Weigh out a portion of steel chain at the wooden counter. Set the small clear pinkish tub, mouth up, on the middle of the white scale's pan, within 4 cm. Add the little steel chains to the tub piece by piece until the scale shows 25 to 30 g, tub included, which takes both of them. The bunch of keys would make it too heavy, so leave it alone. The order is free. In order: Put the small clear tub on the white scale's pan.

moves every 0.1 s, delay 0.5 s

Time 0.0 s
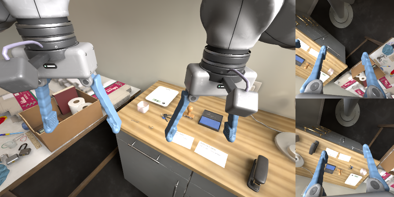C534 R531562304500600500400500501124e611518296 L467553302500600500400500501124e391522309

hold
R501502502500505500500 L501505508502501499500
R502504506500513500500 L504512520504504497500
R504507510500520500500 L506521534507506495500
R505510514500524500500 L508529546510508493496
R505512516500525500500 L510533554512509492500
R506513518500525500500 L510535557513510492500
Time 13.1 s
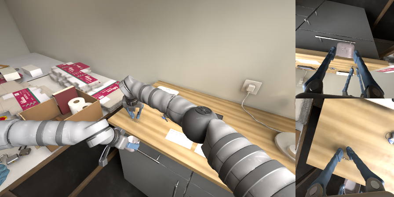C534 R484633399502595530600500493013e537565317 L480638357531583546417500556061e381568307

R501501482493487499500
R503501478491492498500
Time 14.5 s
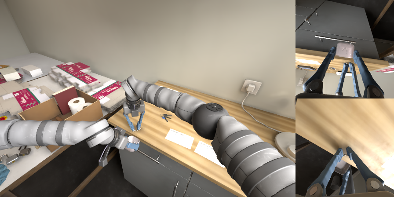C534 R485635378500600501598500519013e545564319 L480638357531583546417500556061e381568307

R504501479e526506503 L505500498
R505501476 L509499495
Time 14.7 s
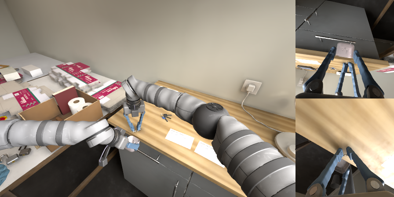C534 R485635377500600500598500519013e545564319 L480638357531583546417500556061e381568307

R505501474 L513500492
R506501474 L515500491
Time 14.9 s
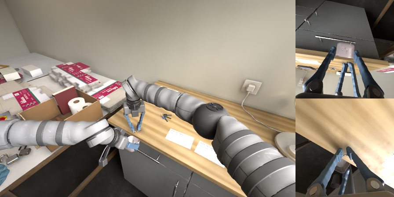C534 R485635377500600500598500519013e545564319 L480638357531583546417500556061e381568307

R505501475 L515500491
R505499478 L514500492
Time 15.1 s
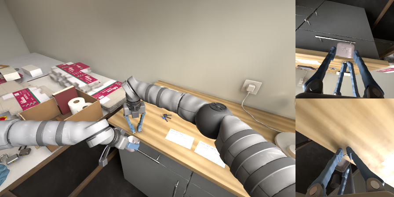C534 R486635375500600500598500519013e547564319 L481638357531583546417500556061e381568307

R503493484 L510500494
R503484491
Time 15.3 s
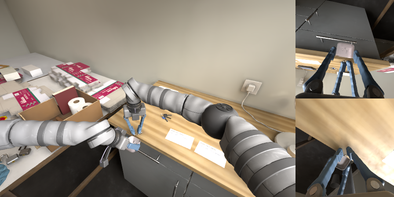C534 R486635371500600500598500519013e552565320 L482638356531583546417500556061e381568308

R508474495
R516468494500500500540
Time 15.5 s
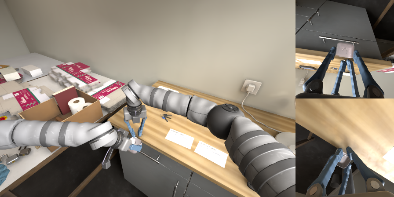C534 R487635367500600501598500519013e556565320 L484638354531583546417500556061e383569309

R529470491500500500540
R538476488500500500540
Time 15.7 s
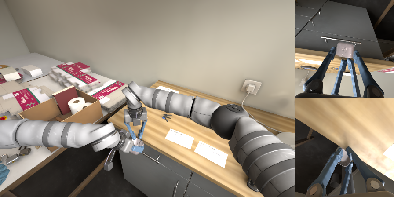C534 R488635363500600500598500519013e559566320 L487638353531583546417500556061e385569311

R541482487499500500540
R536486488499500500536
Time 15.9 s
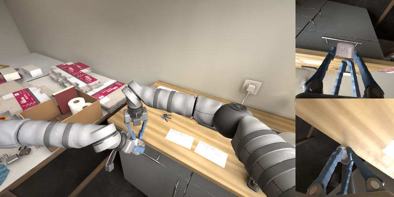C534 R489632362500600500598500519013e561565320 L487638352531583546417500556061e385569311

R524491492
hold
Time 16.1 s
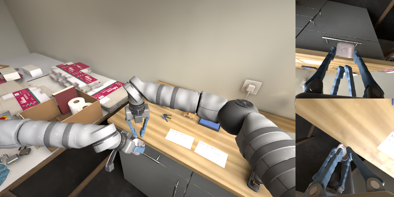C534 R491627361500600501598500519013e564562321 L487638352531583546417500556061e386569311

hold
hold
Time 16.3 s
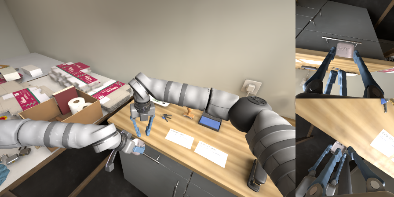C534 R498623358500600501598500519036e570559320 L487638352531583546417500556061e386569311

R501500500
hold
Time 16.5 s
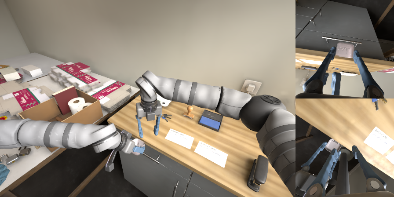C534 R503621357500600501598500519053e577558319 L487638352531583546417500556061e386569311

hold
hold
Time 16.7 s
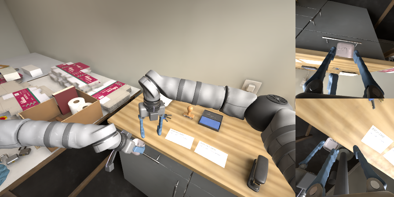C534 R505620356500600500598500519060e580557319 L487638352531583546417500556061e385569311

R510492493500500500540e511499498 L500488500
R520484485500500500540 L500475499
R531475477500500500540 L500458500
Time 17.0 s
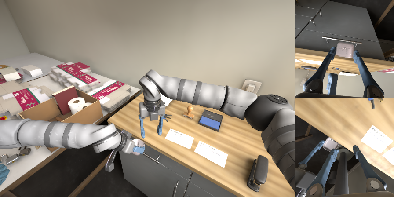C534 R505620356500600500598500519060e580557319 L487638352531583546417500556061e386569311

R538469471500500500540 L501448504
R543465468500500500540 L506449518
R545464466499500500524 L514457534
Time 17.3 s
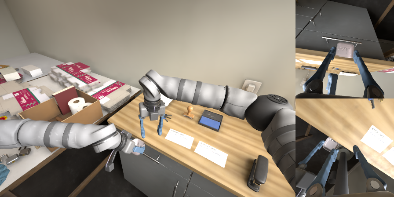C534 R506620356500600500598500519060e580557319 L487638352531583546417500556061e386569311

R546463466 L521471549502499499500
R546464465499500499500 L525483559504498498500
